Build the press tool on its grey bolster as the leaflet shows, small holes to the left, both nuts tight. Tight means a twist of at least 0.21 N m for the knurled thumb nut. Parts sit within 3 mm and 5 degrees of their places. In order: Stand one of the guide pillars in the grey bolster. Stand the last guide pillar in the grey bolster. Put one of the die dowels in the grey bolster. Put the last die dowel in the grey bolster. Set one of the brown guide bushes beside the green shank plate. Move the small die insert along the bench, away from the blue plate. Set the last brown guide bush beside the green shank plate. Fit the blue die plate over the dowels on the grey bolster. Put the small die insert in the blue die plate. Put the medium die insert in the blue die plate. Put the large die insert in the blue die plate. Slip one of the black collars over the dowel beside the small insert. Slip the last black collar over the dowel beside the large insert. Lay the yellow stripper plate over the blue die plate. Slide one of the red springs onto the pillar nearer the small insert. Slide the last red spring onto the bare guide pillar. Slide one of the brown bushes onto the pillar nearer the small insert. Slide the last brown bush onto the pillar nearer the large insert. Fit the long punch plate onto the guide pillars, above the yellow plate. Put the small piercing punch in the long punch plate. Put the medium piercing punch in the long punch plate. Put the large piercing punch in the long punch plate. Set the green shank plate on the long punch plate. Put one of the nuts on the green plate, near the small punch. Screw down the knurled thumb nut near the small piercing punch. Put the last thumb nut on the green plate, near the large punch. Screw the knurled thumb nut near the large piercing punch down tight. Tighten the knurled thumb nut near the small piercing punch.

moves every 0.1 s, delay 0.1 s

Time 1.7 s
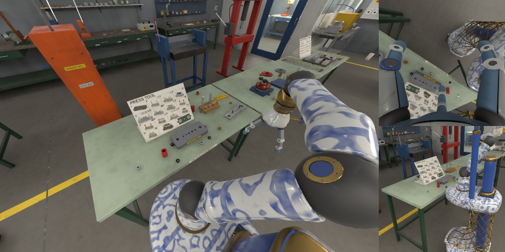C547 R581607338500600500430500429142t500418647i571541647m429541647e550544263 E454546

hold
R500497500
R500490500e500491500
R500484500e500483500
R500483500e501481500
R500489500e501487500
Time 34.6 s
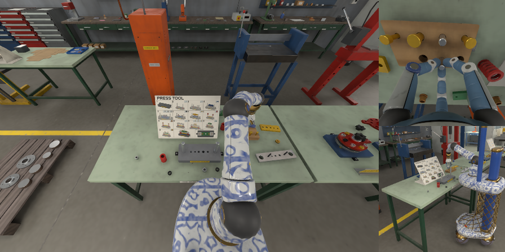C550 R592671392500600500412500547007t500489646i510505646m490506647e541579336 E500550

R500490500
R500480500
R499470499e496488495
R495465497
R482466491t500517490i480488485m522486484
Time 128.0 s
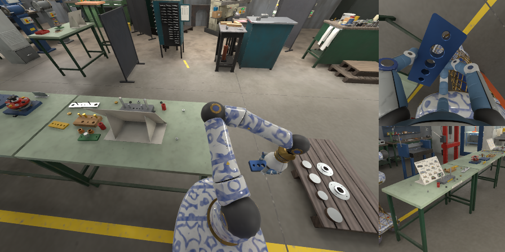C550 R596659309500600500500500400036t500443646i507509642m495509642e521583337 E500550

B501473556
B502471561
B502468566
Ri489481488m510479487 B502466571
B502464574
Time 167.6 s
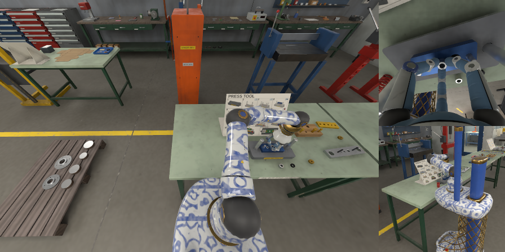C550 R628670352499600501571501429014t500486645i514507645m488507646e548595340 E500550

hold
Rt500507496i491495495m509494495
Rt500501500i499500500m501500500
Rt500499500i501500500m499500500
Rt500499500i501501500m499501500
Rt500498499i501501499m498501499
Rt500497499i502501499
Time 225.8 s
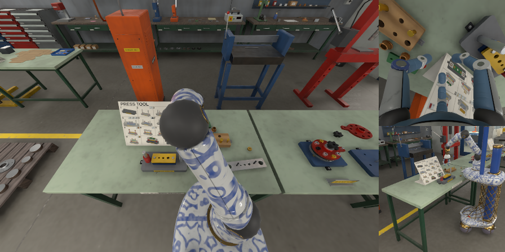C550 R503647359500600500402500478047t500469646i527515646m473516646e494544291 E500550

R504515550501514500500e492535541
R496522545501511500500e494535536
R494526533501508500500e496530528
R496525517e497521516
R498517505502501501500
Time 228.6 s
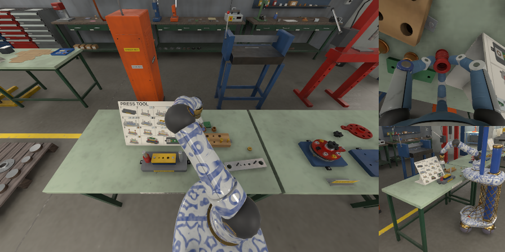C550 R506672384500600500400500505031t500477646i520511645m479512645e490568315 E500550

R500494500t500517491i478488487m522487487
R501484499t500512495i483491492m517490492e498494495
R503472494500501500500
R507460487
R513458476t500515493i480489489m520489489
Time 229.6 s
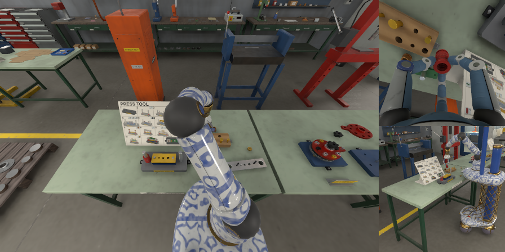C550 R517650365500600501400500508029t500478645i520511645m480512645e495547297 E500550

R510482448499502500500
R496480449499503499500
R479480456498503499500e517481449
R464481466498503499500e507490456
R453482477e495498466
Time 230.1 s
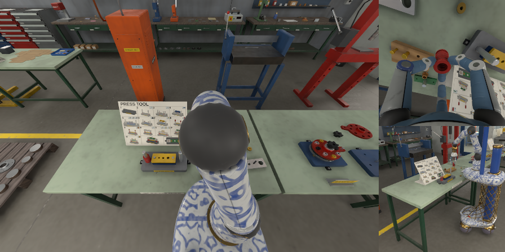C550 R518640340500600501401499513029t500479645i520511645m480512645e505533272 E500550

R447484485499502500500e486503474
R446486491499502500500e481507482
R446487494499502500500e479509487
R455494496e481509492
R470507497500501501500
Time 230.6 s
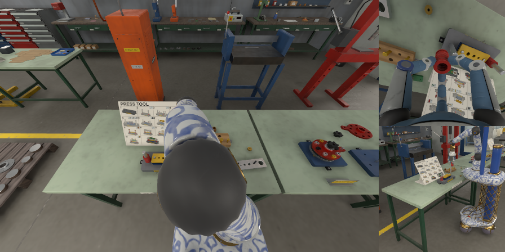C550 R492632332501600500401501517029t500479645i520511645m480512645e499535258 E500550

R485512499
R495507500
hold
hold
R501502501500500501500
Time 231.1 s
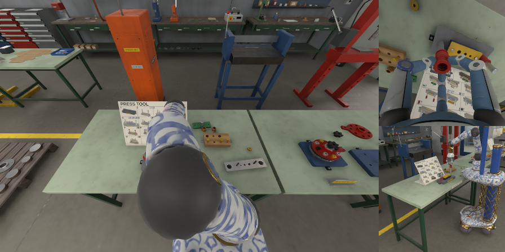C550 R484635331500600500402500518029t500479645i520511645m480512645e494537258 E500550

R502505502
R502508501501500501500
R501510501
R500517500
R500525500
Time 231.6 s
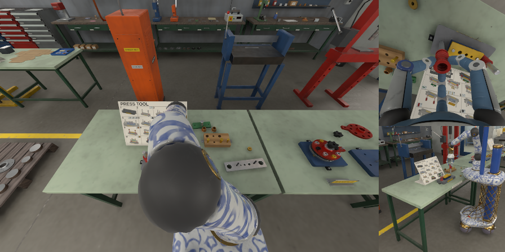C550 R484638331499600501402499518029t500479645i520511645m480512645e494537260 E500550

R500530500e484510512
R501534500e482512514
R500535501t500518491i475487484m525485484e483513516
R500534501e485513517
R500527500e489511514
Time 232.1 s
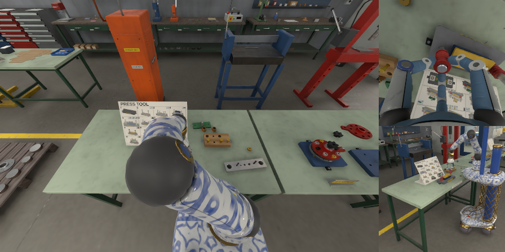C550 R484655331499600500402499518029t500479645i520511645m480512645e486543267 E500550

R500519500e493508510
R501510499
hold
hold
R500499500
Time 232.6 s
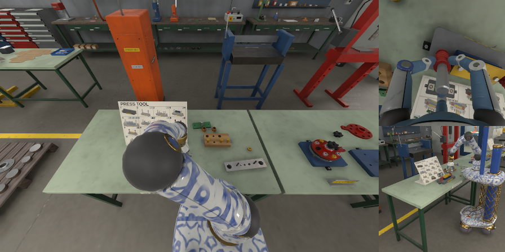C550 R484664331499600501402499518029t500478645i520511645m479511645e482546271 E500550

Rt500514494i481490490m520489489
Rt500505498i493496497m507496497
Rt500499500i501500500m499500500
Rt500499500i501501500m499501500
Rt500499500i501501500m499501500
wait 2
R500499500t500500499
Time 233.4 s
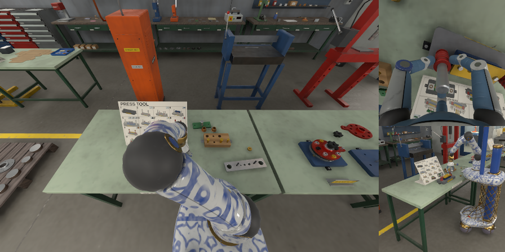C550 R484664331499600501402499518035t500476646i522512645m477513646e482546271 E500550

hold
R500499500
R500498500
R500490500
R500480500
R500469500
R500459500t500498501i501501500m499500500e517486481
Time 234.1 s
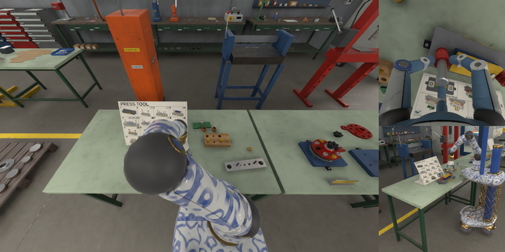C550 R484660331499600501402499518035t500476645i522513645m477513645e484544269 E500550

R501452502t500497502i502501501m499501501e519486480
R503450505499502500500t500497502e519488485
R510456516499506500500t500498501i502501501m499501501e512493497
R517467528499510499500t500499500
R522486537499514499500t500499500
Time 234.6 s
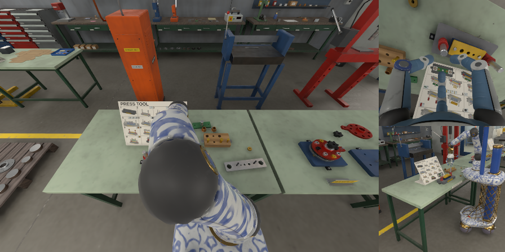C550 R486636334498600501402498521039t500473647i524514646m476514646e494537262 E500550

R525503542500516499500
R527514545500517499500e481520543
R526518544500517500500e483524546
R526520543501517500500e489525546
R526520543501516500500e494525546
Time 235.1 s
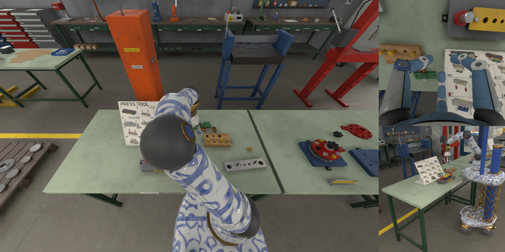C550 R497636353500600499411500545040t500472646i524514646m476514647e487545281 E500550

R526520543501516500500e498527546
R526521543501516500500e502528545
R526521543501516500500e507529543
R526520543502516500500e511530542
R525522542502516500500e514531540
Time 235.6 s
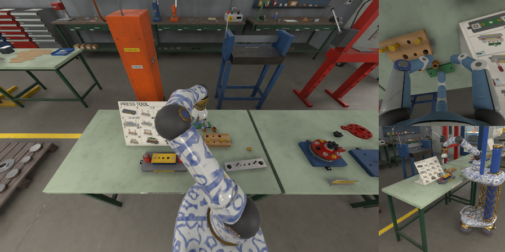C550 R512648378500600499430501571040t500472646i524514646m476514647e487560306 E500550

R523525540501515500500e516533538
R520532533501513500500e515533532
R514538524502510500500e511530525
R508534514502505500500e505523515
R503525506
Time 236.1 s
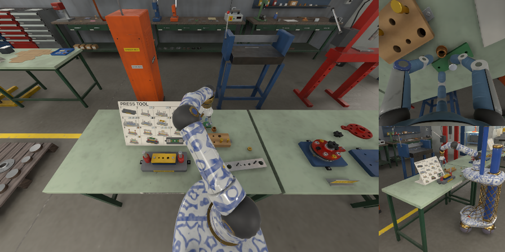C550 R524663396500600499450501587040t500472646i524514646m476514647e494578324 E500550

R501513502
R500504500501500500500
R499500500
hold
hold
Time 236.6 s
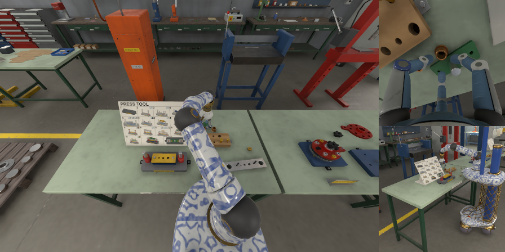C550 R525670398500600500451500587040t500472646i524514646m476514647e495581327 E500550

hold
R499504496t500501500
R498509493
R498514495
R499517498
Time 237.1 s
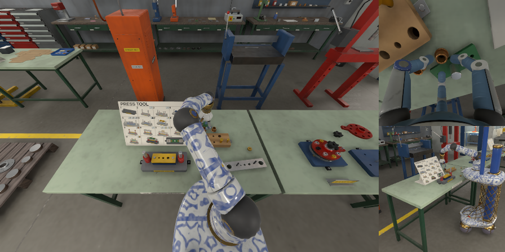C550 R524673396500600500451500587040t500473646i524514646m476514647e494581326 E500550

R501516500
R501511500
R500505500
hold
R500500500
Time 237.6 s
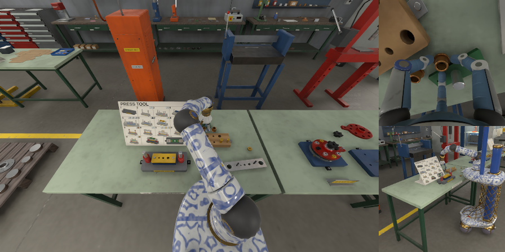C550 R524679396500600500451500587039t500473646i524514646m476514647e494584327 E500550

hold
Rt500502500i498499500m502499500
Rt500508500i493496500m507496500
Rt500512500i490494500m510494500
Ri490494500m510494500
Rt500504498i494497497m506497497
Rt500512492i485492490m516491489
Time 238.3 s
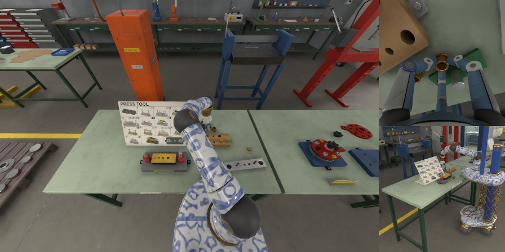C550 R524679396500600500451500587024t500480648i517510648m482510648e494584327 E500550

Rt500520487i476486482m525485481
Rt500521488i476486483m525485482
R500498500
R500490500m523485484
R500479500
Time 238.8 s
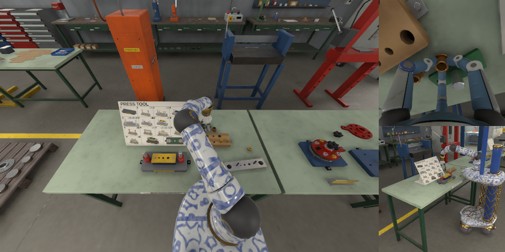C550 R524678396500600500451500587021t500481645i516508645m484510645e494584327 E500550

R500464500i476488484e499485493
R500453500e500480491
R500446499e503477490
R500444499e505477490
R498444498e504478489
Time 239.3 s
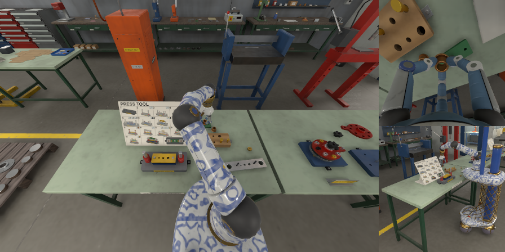C550 R524659396500600501451499587021t500481645i516509645m484510645e494575323 E500550

R493446495
R483452488
R473460481499501500500
R464472474
R458484470e477486466
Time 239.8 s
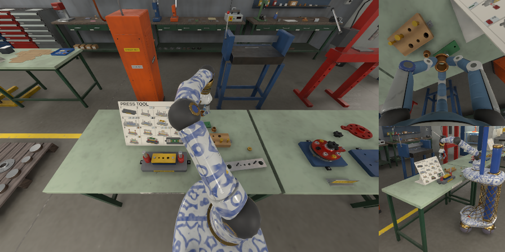C550 R517633391500600501451500587021t500481645i516509645m484510645e493563314 E500550

R455492467e475489464
R454496467m522484484e477491464
R454497467e481492464
R455498468e483494465
R454498467e485495466
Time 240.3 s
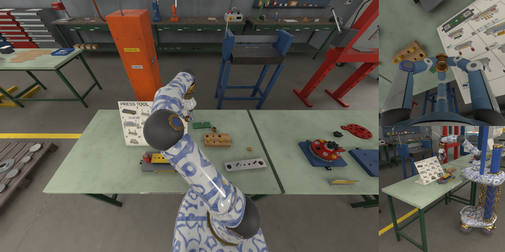C550 R494628375500600501452500588021t500481645i516509645m484509645e482556295 E500550

R455497467e487496467
R455497468e489498468
R454497468e489500469
R454497467e490501470
R455498467e492502472
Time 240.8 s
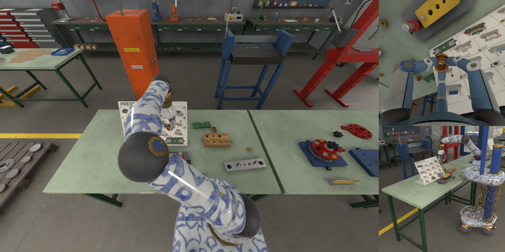C550 R467626356500600500452500588021t500481645i516509645m484509645e475554277 E500550

R456498468e493503474
R455498468e493504476
R455501468e492506478
R457508469e491509480
R465522475e489513485
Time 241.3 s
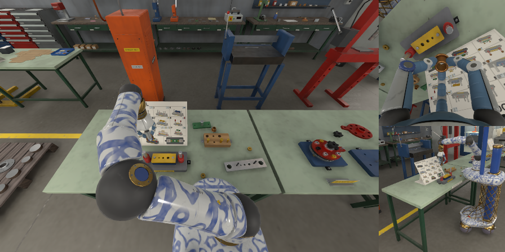C550 R443626339501600500452500588021t500481645i516509645m484509645e470557263 E500550

R474534482e488515489
R486534490e490514494
R494526495
R499514499
hold
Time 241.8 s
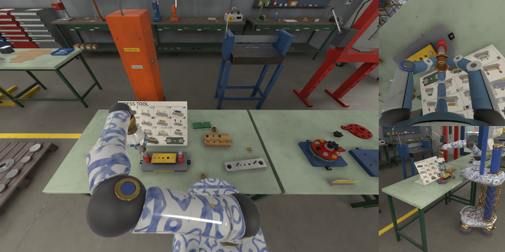C550 R434641332501600500452501588021t500481645i516509645m484509645e465563258 E500550

Ri477487485m522483484
hold
hold
hold
R501503500
R501506500500501499500
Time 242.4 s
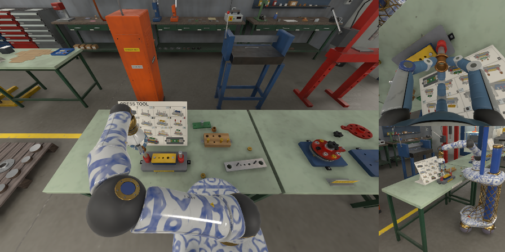C550 R434641332500600500452500588021t500481645i516509645m484509645e464564258 E500550

R501507500
R500508500499500499500
R501510500
R500513500
R500520500
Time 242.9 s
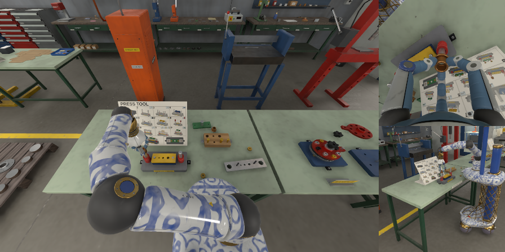C550 R434646332502600499452502588021t500481645i516509645m484509645e463566259 E500550

R500527500e493512500
R500525500e493512500
R501518500
R501509500i478486485
hold
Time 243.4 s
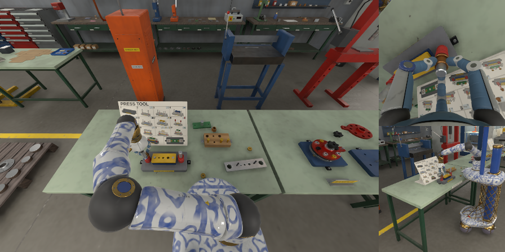C550 R434657332502600499452502588021t500481645i516509645m484509645e460571260 E500550

R500500500
hold
Rt500516492i483490489m517487489
Rt500505498i494496497m506495497
Rt500499500i501500500m499500500
Rt500499500i501501500m499501500
Rt500499500i501501500m499501500
Rt500498500i501501500m498501500
Rt500497500i503502500m497501500
Rt500497500
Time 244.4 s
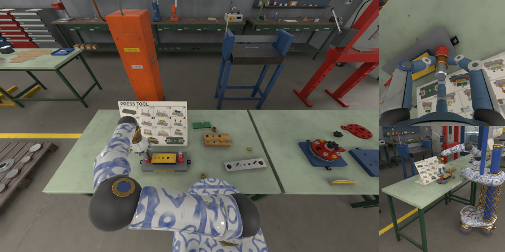C550 R434658332501600499452502588027t500478646i518510645m481510645e460571260 E500550

Ri503502500m497502500
Rt500498501i503502501m498502501
Rt500498500m498502501
R500499500i502502501m498502501
Rt500499500
R500499500
R500497500
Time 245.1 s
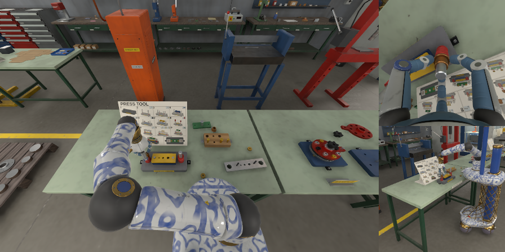C550 R434658332502600499452502588038t500473646i523513646m477513646e460571260 E500550

R500489500t500499500
R501479500
R502465500e508486497
R504454502e511482497
R513451507500501500500e513480502
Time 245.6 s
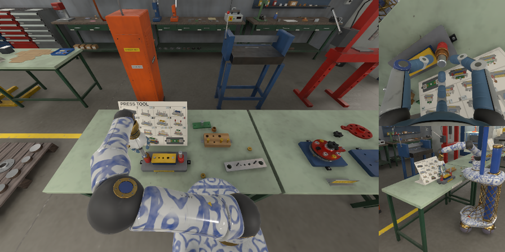C550 R434647332501600499452502588039t500472646i523513646m477514646e462567259 E500550

R523456514e514480507
R536471522500502500500e513484512
R544486527500503500500e511488517
R548498529500503500500e508492520
R549505529500503499500e506495523
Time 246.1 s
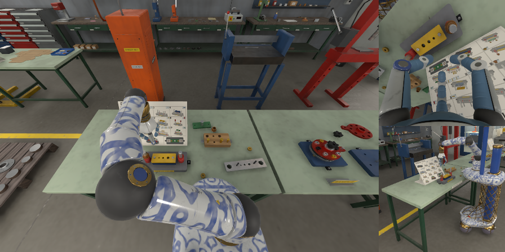C550 R451631342500600499455501589039t500472646i523513646m476514646e469557263 E500550

R549508529500503499500e506498525
R549508529e506500527
R549508530501502500500e507500528
R549508530501503500500e508501530
R549508529500503500500e510503532
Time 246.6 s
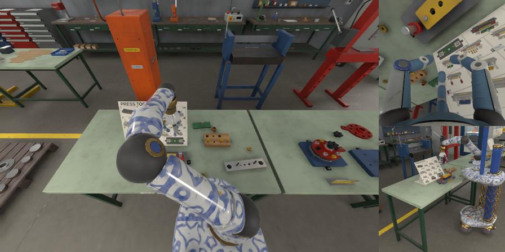C550 R477635358500600499459501591039t500472646i523513646m476514647e473556277 E500550

R549508529500503499500e511505534
R548508529501503499500e512506534
R548508529501503500500e514507535
R548508529501503500500
R549508529501503500500
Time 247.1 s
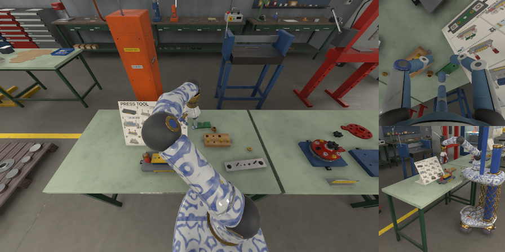C550 R502640373500600499464501593039t500472646i523513646m476514647e480559295 E500550

R549507530501503500500
R549508529501503500500e523514536
R548510529e524518535
R547513528501502500500e527519534
R543522526501503500500
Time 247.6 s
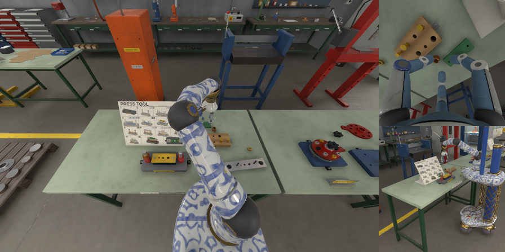C550 R528644389500600499468501595039t500472646i523513646m476514647e492565315 E500550

R537533523
R526543516501501499500
R516547510501501500500
R506540504e501522511
R502529501
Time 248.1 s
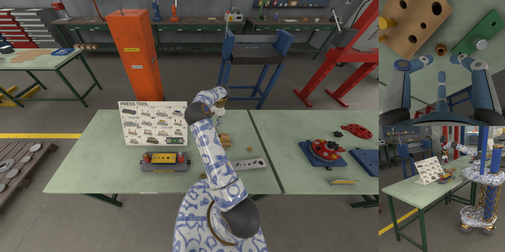C550 R543664397500600499472501596039t500472646i523513646m476514647e504578330 E500550

R499516500
hold
hold
hold
hold
R499504498
